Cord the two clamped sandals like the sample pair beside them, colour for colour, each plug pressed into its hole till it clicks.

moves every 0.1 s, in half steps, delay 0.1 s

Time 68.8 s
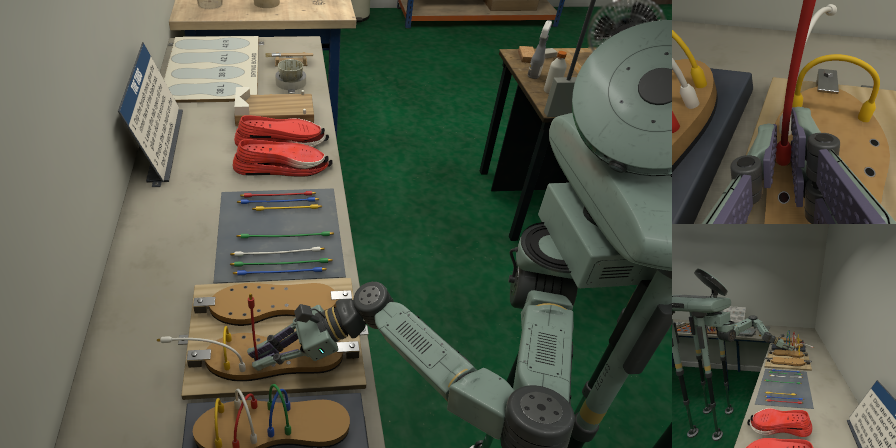C541 R465742427412543479476498597010e575702369

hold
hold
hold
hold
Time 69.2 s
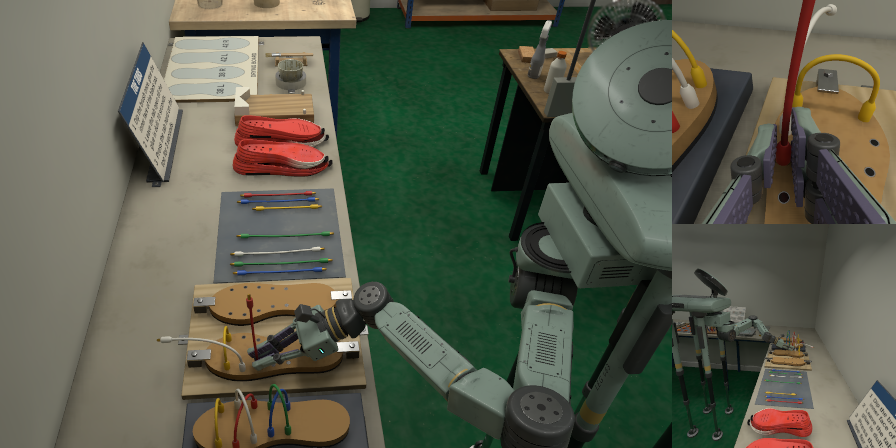C541 R465742427412543479476498597010e575702369

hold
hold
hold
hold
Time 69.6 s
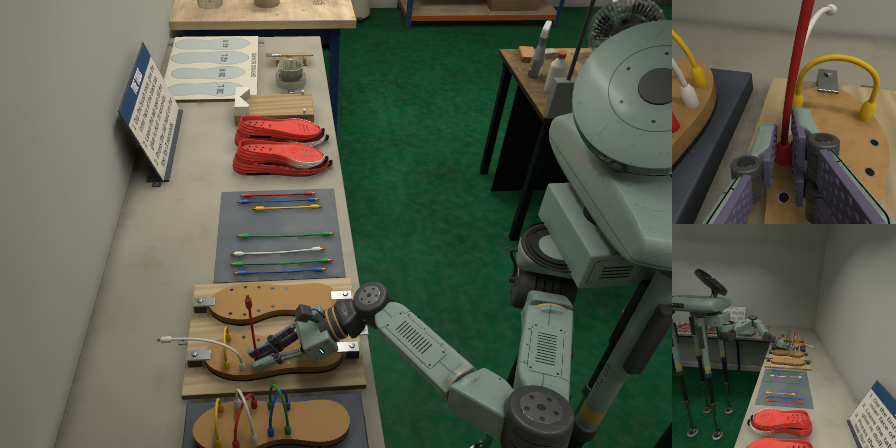C541 R465742427412543479476498597010e575702369

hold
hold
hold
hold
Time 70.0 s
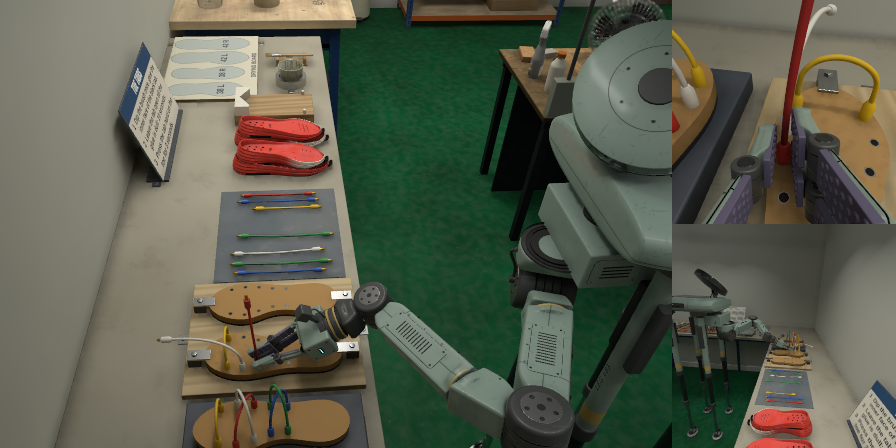C541 R465742427412542479476498597010e575702369

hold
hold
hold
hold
